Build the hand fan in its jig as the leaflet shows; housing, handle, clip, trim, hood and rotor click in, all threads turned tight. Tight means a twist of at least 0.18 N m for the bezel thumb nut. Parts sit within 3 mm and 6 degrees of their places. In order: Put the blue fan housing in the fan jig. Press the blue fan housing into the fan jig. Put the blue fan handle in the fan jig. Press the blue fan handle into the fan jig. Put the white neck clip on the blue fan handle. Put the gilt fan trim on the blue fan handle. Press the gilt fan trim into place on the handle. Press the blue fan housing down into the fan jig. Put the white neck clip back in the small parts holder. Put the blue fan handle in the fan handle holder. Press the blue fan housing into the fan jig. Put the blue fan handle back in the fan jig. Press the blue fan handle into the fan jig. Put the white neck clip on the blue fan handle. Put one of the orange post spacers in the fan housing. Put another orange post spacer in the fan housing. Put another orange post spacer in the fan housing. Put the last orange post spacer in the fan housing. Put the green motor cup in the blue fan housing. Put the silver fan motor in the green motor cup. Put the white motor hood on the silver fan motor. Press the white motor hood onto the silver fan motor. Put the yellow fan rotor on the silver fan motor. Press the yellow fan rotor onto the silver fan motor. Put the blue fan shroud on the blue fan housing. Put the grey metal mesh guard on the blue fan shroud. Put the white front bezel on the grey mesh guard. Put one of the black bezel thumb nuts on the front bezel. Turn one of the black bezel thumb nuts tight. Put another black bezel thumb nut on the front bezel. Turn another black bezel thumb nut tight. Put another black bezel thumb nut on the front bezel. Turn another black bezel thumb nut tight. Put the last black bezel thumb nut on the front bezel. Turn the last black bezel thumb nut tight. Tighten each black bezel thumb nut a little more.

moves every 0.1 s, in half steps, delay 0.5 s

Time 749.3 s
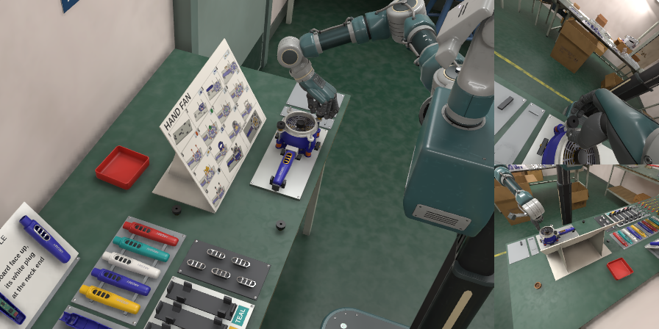C546 R570777574504600501593496462028t515526624i524568626m507569625r490541566l478539560e616696573

Ri500494500m500495500
R501498498t500499500i500494500m500495500
Rt500499500i500499499m500495500
Rt500502500i500497499m500499500
Rt500509498i499495498m500498498r500500499l500501499
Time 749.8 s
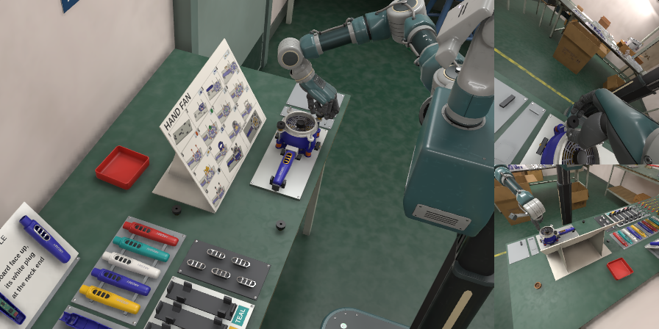C546 R570777574504600501593497463027t515526624i524567626m507568625r490541566l478539560e616696573

Rt501514496i499492498m499496497r500500497l501500497
R501498498500504500500t501512497i499493498l501501497
R501498498500518500500t501510497r500500497
R502498496502536501500r500500497l501501497
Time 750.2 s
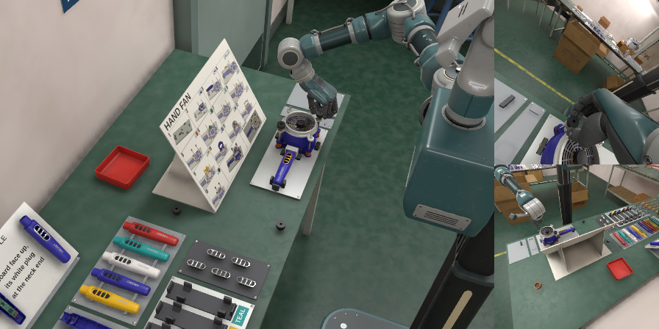C546 R570777574504600501593497463021t515527625i524563626m507563626r490541566l478539560e616696573

R502498496504562502500e510496502
R502498496504584502500t502510498r500500497l500500498
R501498498504602502500m500496499r500500497l500500498
R503498499504610502500
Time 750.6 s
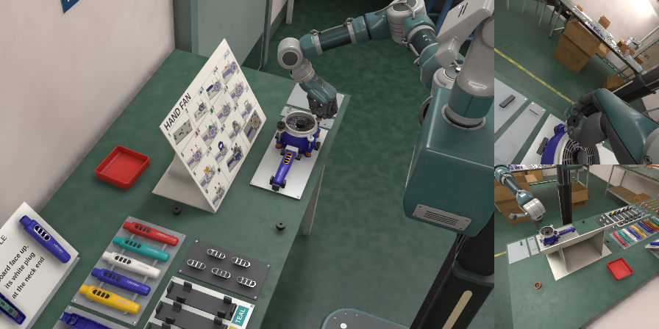C546 R570777574504600501593497462018t515529624i524563626m506563625r490541564l479539557e616696573

R501498498504614502500t502511497r500501497l500501498
R501498498506614502500t502512497i498493498m500495498
R503498499506614502500t503513496i498492498
R503498499505614504500t503514496m500494498r499501499l500501499
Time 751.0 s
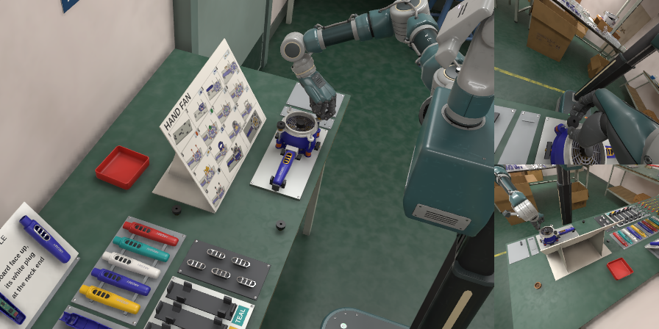C546 R570777574504600502570498429018t514529624i524562626m506563625r490541561l479540554e619696573

R503500499505614504500t503515496i498491497
R503500499506612502500r500501499
R503498499504600502500r500501499
R503500499504588502500
